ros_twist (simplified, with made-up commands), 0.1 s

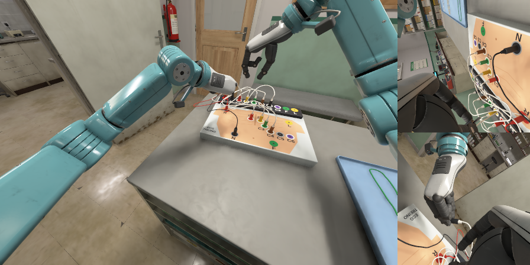R 644 -178 234, 15 -9 -98, 37 93 -3, 11, tips 15 28 124, 15 65 125, 7 43 74. L 648 -88 177, 81 -21 -54, 25 97 0, 1, tips 15 -35 124, 16 -56 126, 7 -45 63. Base. Head 0 43. Camera 201 0 391, 73 0 -68, 0 -100 0

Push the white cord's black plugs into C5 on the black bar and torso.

right_twist: {linear: {x: -0.109, y: 0.249, z: 0.003}, angular: {x: 0.05, y: 0.20, z: 0.51}}
right_gripper: {position: 0.011}
right_thumb: {thumb_x: 0.000, thumb_y: 0.000, thumb_z: 0.000}
right_index: {index_x: 0.000, index_y: 0.000, index_z: 0.000}
right_middle: {middle_x: 0.000, middle_y: 0.000, middle_z: 0.000}
left_twist: {linear: {x: -0.125, y: 0.107, z: 0.002}, angular: {x: 0.00, y: -0.04, z: 0.29}}
left_gripper: {position: 0.000}
left_thumb: {thumb_x: 0.000, thumb_y: 0.000, thumb_z: 0.000}
left_index: {index_x: 0.000, index_y: 0.000, index_z: 0.000}
left_middle: {middle_x: 0.000, middle_y: 0.000, middle_z: 0.000}
cmd_vel: {linear: {x: 0.000, y: 0.000}, angular: {z: 0.00}}
head: {pan: 0.00, tilt: 0.00}
